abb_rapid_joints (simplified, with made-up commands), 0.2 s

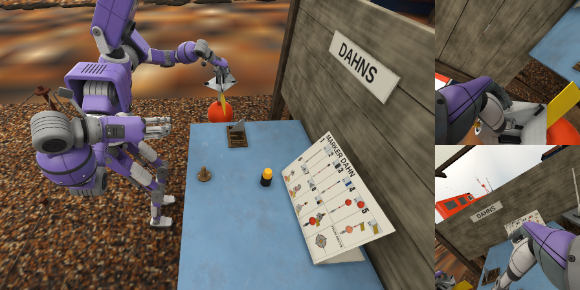R joints 14 55 80 115 112 -104 57, 262 -402 1290, 27 84 -47, 95 -31 0, 96, tips 15 -12 123, 21 106 124, 4 106 125, -13 107 122. L joints 51 55 -23 116 32 -90 28, 507 344 1031, 4 28 -96, -100 -6 -5, 25, tips 15 -27 124, 24 -67 125, 6 -66 125, -10 -41 66. Torso joints 482. Base. Camera 443 -885 1658, 2 71 -71, 100 -4 -2
T_ROB_R: MoveAbsJ [14.4,55.5,80.1,114.9,112.2,-104.4,56.7], v10, fine, tool0;
T_ROB_R: g_MoveTo 96.0;
T_ROB_R: Set_thumb [15.0,-12.1,123.0];
T_ROB_R: Set_index [21.1,105.7,124.2];
T_ROB_R: Set_middle [4.0,106.4,125.3];
T_ROB_R: Set_ring [-12.5,106.7,121.6];
T_ROB_L: MoveAbsJ [51.5,54.7,-22.5,116.5,31.9,-90.3,28.0], v10, fine, tool0;
T_ROB_L: g_MoveTo 24.6;
T_ROB_L: Set_thumb [14.8,-27.1,124.0];
T_ROB_L: Set_index [23.7,-66.9,125.1];
T_ROB_L: Set_middle [5.9,-66.5,125.0];
T_ROB_L: Set_ring [-10.0,-40.5,65.7];
Set_torso [481.6];
Set_base [0.0,0.0,0.0];

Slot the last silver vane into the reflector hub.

T_ROB_R: Set_thumb [14.9,-12.0,123.1];
T_ROB_R: Set_index [21.1,105.6,124.3];
T_ROB_R: Set_ring [-12.6,106.7,121.6];
T_ROB_L: MoveAbsJ [56.8,53.3,-22.9,117.8,33.3,-96.2,27.7], v200, fine, tool0;
T_ROB_L: g_MoveTo 24.3;
T_ROB_L: Set_thumb [14.3,-26.6,124.0];
T_ROB_L: Set_index [23.7,-67.1,125.0];
T_ROB_L: Set_middle [5.6,-66.7,125.0];
T_ROB_L: Set_ring [-10.0,-40.7,65.7];
Set_base [0.0,0.1,0.0];
